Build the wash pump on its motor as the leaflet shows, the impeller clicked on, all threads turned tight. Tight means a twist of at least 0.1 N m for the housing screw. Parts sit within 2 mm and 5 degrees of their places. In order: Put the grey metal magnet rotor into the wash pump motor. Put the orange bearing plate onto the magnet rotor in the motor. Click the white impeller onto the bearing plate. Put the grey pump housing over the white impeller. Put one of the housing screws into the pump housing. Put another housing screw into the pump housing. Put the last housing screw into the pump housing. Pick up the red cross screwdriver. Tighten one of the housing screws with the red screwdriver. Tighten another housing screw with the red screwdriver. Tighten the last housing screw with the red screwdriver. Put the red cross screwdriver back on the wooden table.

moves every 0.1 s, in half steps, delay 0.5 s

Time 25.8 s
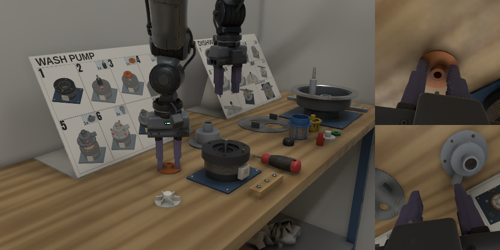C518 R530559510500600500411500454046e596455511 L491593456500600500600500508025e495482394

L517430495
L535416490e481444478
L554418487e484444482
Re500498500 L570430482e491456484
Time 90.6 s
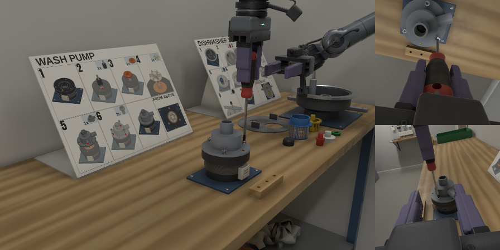C518 R559540487436506423423500564046e670490519 L535538451500600500555501584033e520416396

L498498501500388500500e478522496
L500500500501388502500
L498500501501386502500
L498500501500386500500
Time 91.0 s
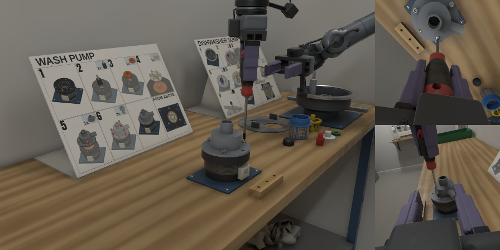C518 R558540487436506423423500564046e670490519 L535538452500600499487501599033e514421395

L498500501500388500500
L500500500500388500500e485524498
L501500498500386500500
L499500498500386500500
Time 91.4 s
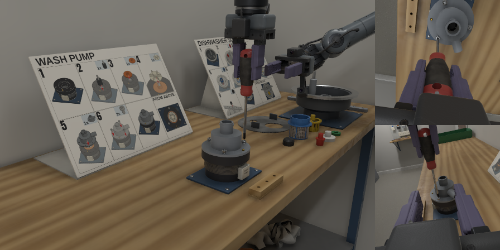C518 R558540487436506423423500564046e670490519 L535538452500600500416500555033e508426394

L500500500498388501500e485524500
L500500500498388501500
L499500498500388500500
L499500498500386500500e487524497
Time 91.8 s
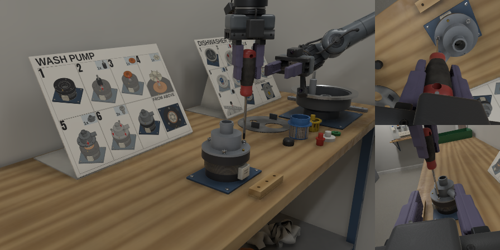C518 R558540487436506423423500564046e670490519 L534538452500600500404500473033e503433393

L501500498498386501500
L502500499499388502500e501502502
L502500499501388502500e502496501
L500500500500394500500
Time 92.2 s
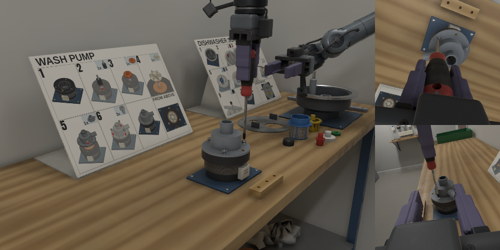C518 R558540487436506423423500564046e670490519 L534538451500600500468500405033e499440393

L500508500499434498500e490530501
L500514500500486500500
L500510500500544500500
L500506500500590500500
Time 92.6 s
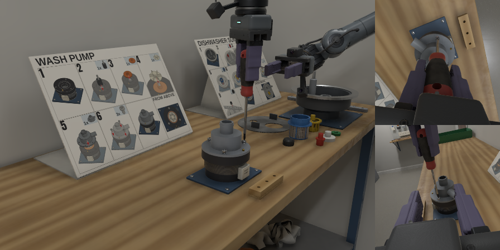C518 R558540487436506423423500564046e670490519 L534538451500600499542499409033e498442393

L500506500500610500500e511476503
L500506500500616500500
L500506500500616500500
L500506500500614500500e513476503
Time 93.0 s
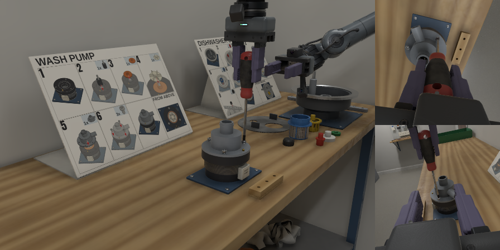C518 R558540487436506423423500564046e670490519 L534539451500600500576500435033e497445393

L500506500502614499500
L500506500502616499500
L502506499500616500500e521472507
L502506501500614500500
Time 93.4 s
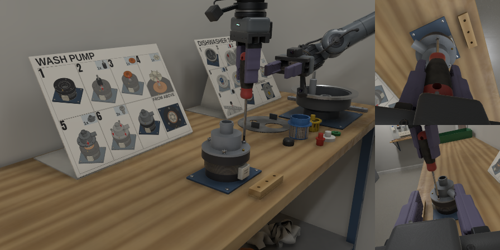C518 R558540487436506423423500564046e670490519 L534539451500600499516499401033e499441393

L502506499502616499500
L502506499502616499500e520472505
L502506499502616499500
L502506499502614499500
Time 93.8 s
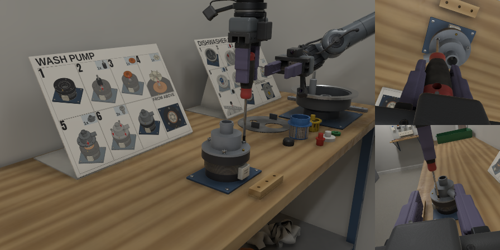C518 R558540487436506423423500564046e670490519 L534539452501600499428500431033e503434394

L502506499502614499500e527474507
L502506499500616500500
L502506499500616500500
L504506499502616499500
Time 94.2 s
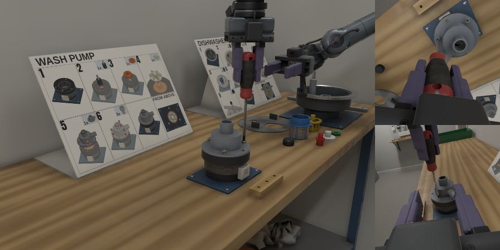C518 R558540487436506423423500564046e670490519 L534539452500600499400500499033e506430395

L503506497502616499500
L502506499502616499500e536476509
L502506499500614500500
L502504499500608500500
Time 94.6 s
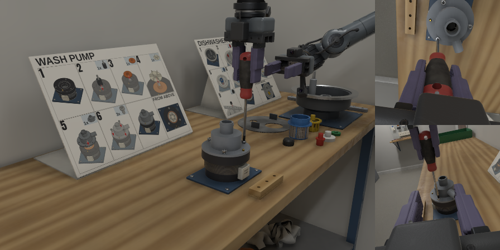C518 R558540487436506423423500564046e670490519 L534539452500600499434501575033e512424396

L501498498502568499500
L501490498502518499500
L501490502500458500500
L499496502498410501500
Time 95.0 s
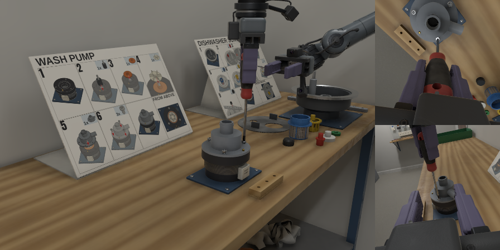C518 R558540487436506423423500564046e670490519 L535539452500600499513501599033e518418397

L501500502500390500500
L498498501500388500500e471520494
L498500501500388500500
L500500500500388500500
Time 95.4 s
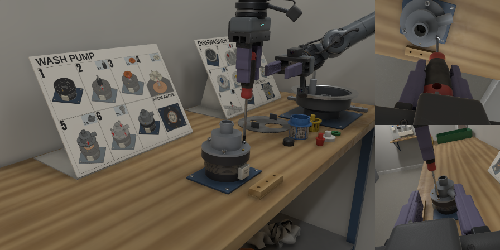C518 R558540487436506423423500564046e670490519 L535538451500600500555500584033e521415396

L500500500501386502500
L498500501501386502500e479524498
L498500501500388500500
L498500501500388500500
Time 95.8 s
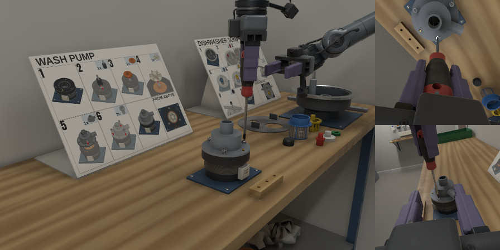C518 R558540487436506423423500564046e670490519 L535538452500600499487501599033e516419396

L500500500500388500500
L500500500500386500500e481524497
L498500499500386500500
L499500498498388501500
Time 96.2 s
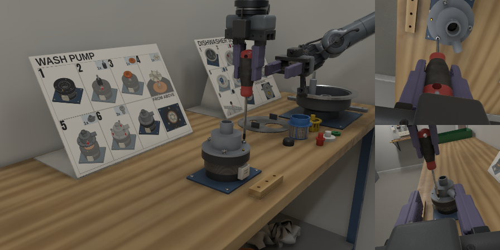C518 R558540487436506423423500564046e670490519 L535538452500600500416500554033e510425395

L499500498498388501500e485524500
L500500500501388502500
L500500500501388502500e489522499
L501500498500388500500e493514498
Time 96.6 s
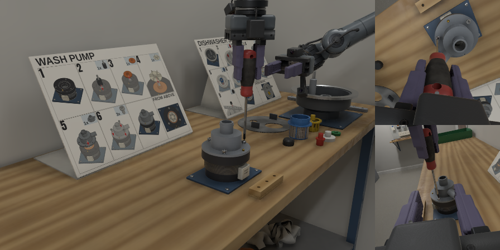C518 R558540487436506423423500564046e670490519 L534538452500600500408500462033e504432393

L502500499500386500500
L502500499500386500500e487524499
L502500499500388500500
L500500500500396500500e496510499
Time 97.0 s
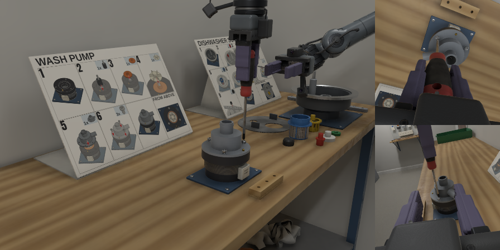C518 R558540487436506423423500564046e670490519 L534538451500600500458500409033e501436393

L500500500500434500500
hold
hold
hold
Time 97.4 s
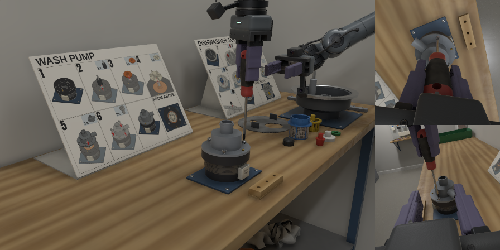C518 R558540487436506423423500564046e670490519 L534538451500600500551500414033e498442393

L502508499
L502514499500506500500
L500510500500546500500e505490503
L499506498499590498500e511478503
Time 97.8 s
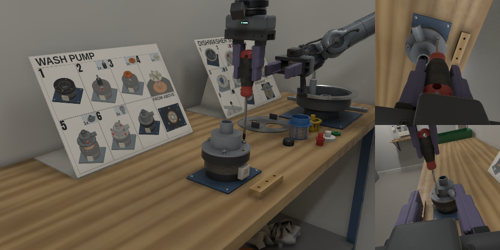C518 R558540487436506423423500564046e670490519 L534538451500600500581500441033e498443393

L500506500500610500500
L500506500500614500500
L500506500500614500500e516474504
L500506500500614500500
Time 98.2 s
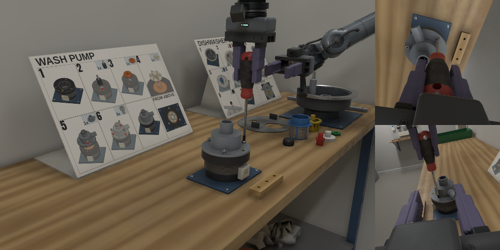C518 R558540487436506423423500564046e670490519 L534539451500600500577500436033e498442393

L502506499502616499500
L502506499502614499500e519474503
L502506499500614500500
L502506499500614500500
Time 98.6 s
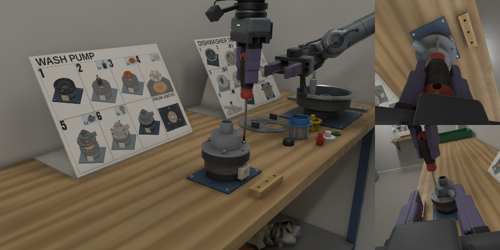C518 R558540487436506423423500564046e670490519 L534539451500600499506499400033e501436394

L502506499502614499500e523474506
L500506500502614499500
L502506501500616500500
L502506501500616500500e529476508
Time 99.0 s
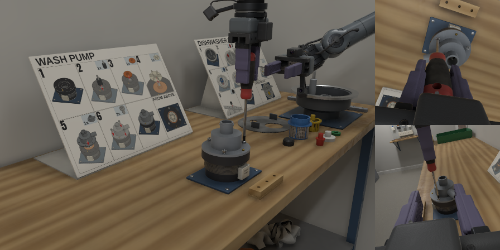C518 R558540487436506423423500564046e670490519 L534539452500600499428500430033e506430394

L502506499502614499500
L502506499502614499500
L502506499502616499500
L502506499500614500500e516490506
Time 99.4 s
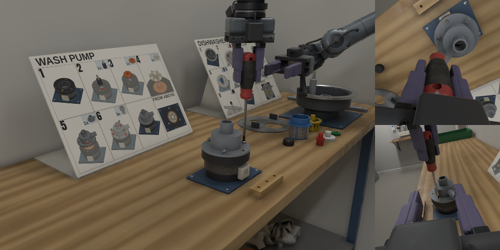C518 R558540487436506423423500564046e670490519 L534539452500600500400500498033e509426395

L502506499502614499500e505498503
L501506498502614499500e501500502
L501506498502614499500
L502504499500608500500
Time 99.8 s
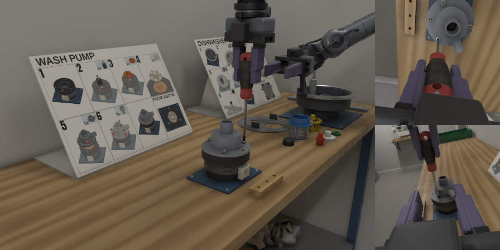C518 R558540487436506423423500564046e670490519 L535539452500600499442501582033e517420396

L502498499500568500500
L502490499500516500500
L501490502500456500500
L499494502500410500500
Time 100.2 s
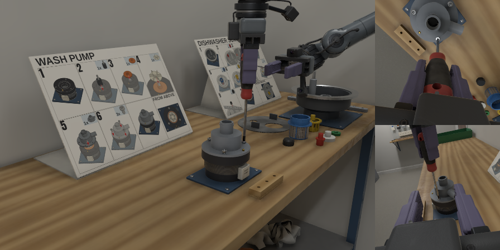C518 R558540487436506423423500564046e670490519 L535539451500600499513501599033e518419397

L498500501500392500500
L498500501500388500500
L501500502500388500500e474522495
L499500502501388502500
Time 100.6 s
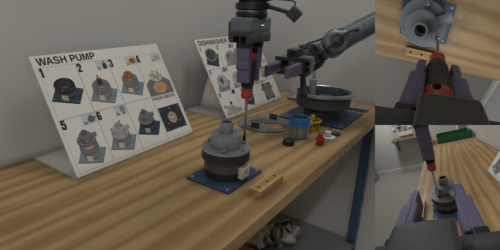C518 R559540487436506423423500564046e670490519 L535539451500600500558501581033e521416397

L498500501501388502500
L500500500500388500500
L500500500500388500500e478524496
L498500501500386500500
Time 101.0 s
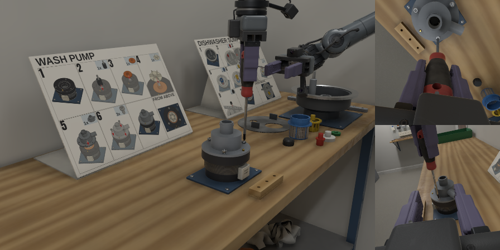C518 R558540487436506423423500564046e670490519 L535538451500600499486501599033e514421395

L498500501500388500500
L498500499500388500500
L499500498501388502500e485522498
L499500498498388501500
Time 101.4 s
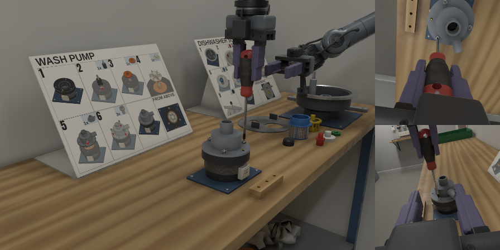C518 R558540487436506423423500564046e670490519 L535538452500600500416500555033e509426394

L500500500498386501500
L500500500500386500500e487524499
L501500498501388502500e493510498
L501500498500388500500
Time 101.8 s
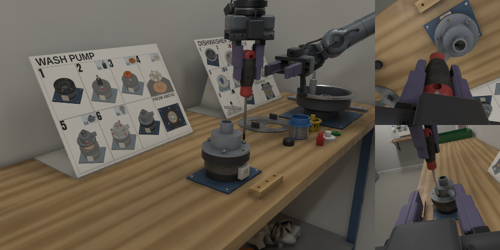C518 R558540487436506423423500564046e670490519 L534538452500600500407500462033e503434393

L502500499500386500500e489520499
L500500500500386500500
L500500500498388501500
L502502499498394501500
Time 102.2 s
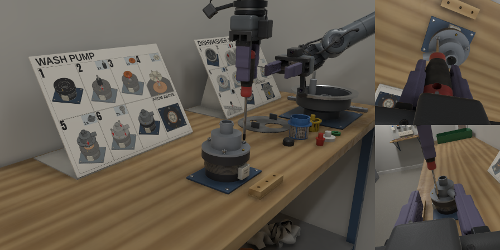C518 R558540487436506423423500564046e670490519 L534538451500600500458500409033e500438393

L502508499500434500500
L500514500500486500500
L498510501500546500500
L500506500500590500500
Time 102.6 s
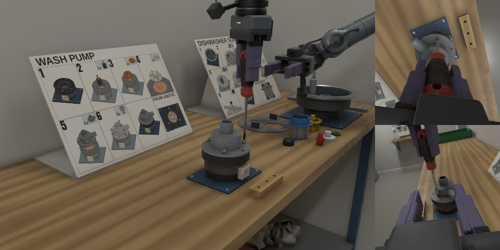C518 R558540487436506423423500564046e670490519 L534538451500600500542500409033e498442393

L499506498500610500500
L500506500500614500500
L500506500500616500500e511476501
L500506500500616500500
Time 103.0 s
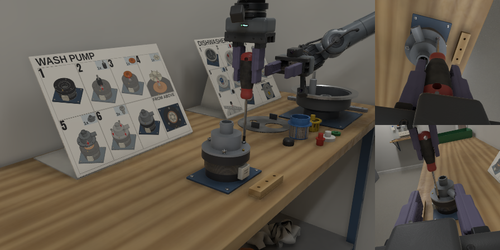C518 R558540487436506423423500564046e670490519 L534539451500600500579500439033e497447393

L500506500502616499500e515472502
L500506500502616499500
L502506499500614500500
L502506499500614500500
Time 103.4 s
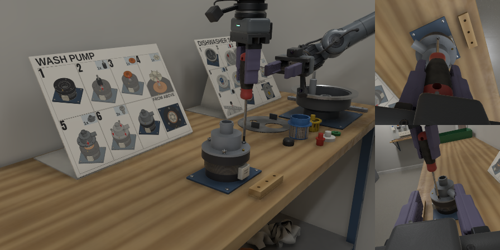C518 R558540487436506423423500564046e670490519 L534539451500600499517499401033e498443393

L502506499502616499500e520472505
L502506499502616499500
L502506499502616499500
L502506499500616500500
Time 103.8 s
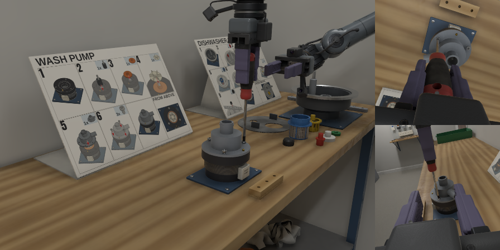C518 R558540487436506423423500564046e670490519 L534539452501600499436500424033e501437394

L502506499500616500500e527472507
L502506499502614499500
L502506499502616499500
L502506499502616499500
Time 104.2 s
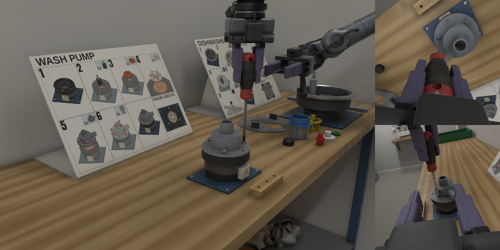C518 R558540487436506423423500564046e670490519 L534540452500600499400500509033e506430395

L502506499502616499500e531474508
L502506499502614499500
L502506499502616499500
L502506499502608499500
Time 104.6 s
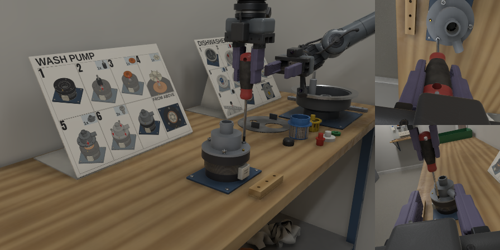C518 R558540487436506423423500564046e670490519 L534540452500600499434501575033e510425395

L502506499502568499500
hold
L502506499
hold
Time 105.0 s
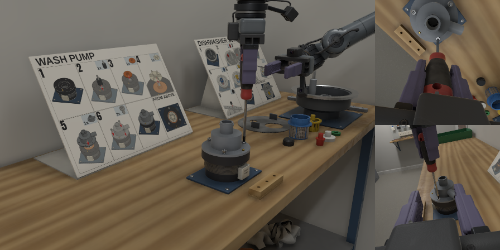C518 R558540487436506423423500564046e670490519 L535540452500600499513501599033e517420397

L502504499
L502498499500502500500
L502490499500494500500
L501490502500454500500
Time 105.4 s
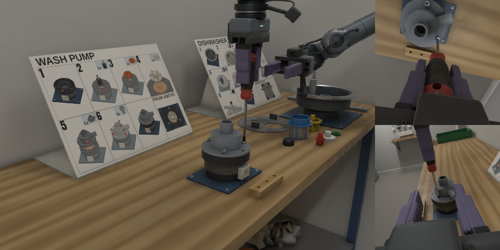C518 R558540487436506423423500564046e670490519 L535540451500600499560501580033e521417397

L499496502500410500500e477512494
L498500501500392500500
L498500501500388500500
L500500500500386500500
L501498502501386502500e476522496
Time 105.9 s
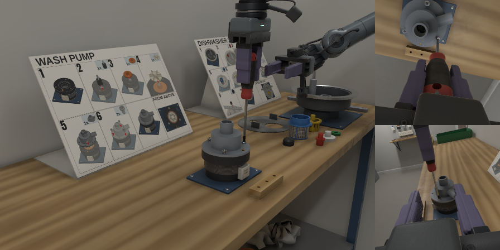C518 R559540487436506423423500564046e670490519 L535538451500600499555501584033e520417396

L498500501501388502500
L498500501500388500500
L498500501500388500500
L500500500500388500500e481524497
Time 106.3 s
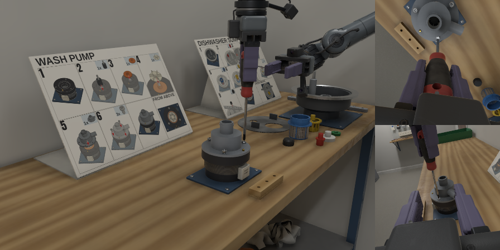C518 R558540487436506423423500564046e670490519 L535538452501600499476501597033e513422395

L500500500500388500500
L498500499498386501500
L499500498498386501500e483526499
L500500500501388502500
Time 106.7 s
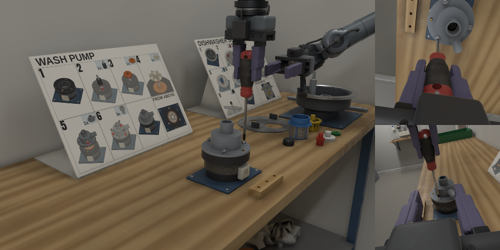C518 R558540487436506423423500564046e670490519 L534538452500600500416500555033e508426394

L500500500501388502500
L499500498500386500500e484524496
L499500498500388500500
L502500499500388500500
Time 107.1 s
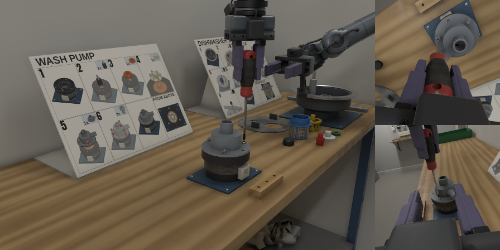C518 R558540487436506423423500564046e670490519 L534538452500600500404500472033e504432394

L502500499498386501500e490524501
L502500499498386501500e494514502
L500500500500388500500e499498498
L500502500500396500500
